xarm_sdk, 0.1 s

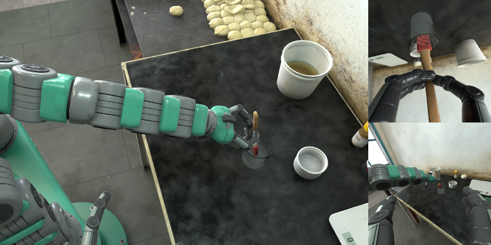R 235 -442 373, 90 32 -29, 29 -95 -14, 126, tips 0 -75 146, 12 74 147, -12 74 147. L 622 -365 189, 76 -35 -54, 52 83 21, 2, tips 0 12 131, 12 2 127, -12 -14 132. Camera 189 -608 929, 35 42 -84, 78 -62 1
right.set_servo_cartesian([235.1, -441.8, 373.1, -154.9, -71.1, -7.0])
right.set_gripper_position(850)
right.move_thumb(0.0, -74.9, 145.6)
right.move_index(11.5, 73.6, 146.7)
right.move_middle(-11.5, 73.6, 146.7)
left.set_servo_cartesian([621.8, -364.6, 189.2, 159.3, 54.4, 130.5])
left.set_gripper_position(10)
left.move_thumb(0.0, 12.3, 131.3)
left.move_index(11.5, 1.6, 127.2)
left.move_middle(-11.5, -14.4, 132.3)

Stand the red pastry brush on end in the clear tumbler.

left.set_servo_cartesian([620.5, -363.3, 162.4, 159.3, 54.5, 130.5])
left.set_gripper_position(0)
left.move_thumb(0.0, 3.0, 125.1)
left.move_index(11.5, 2.5, 126.7)
left.move_middle(-11.5, 0.3, 124.3)
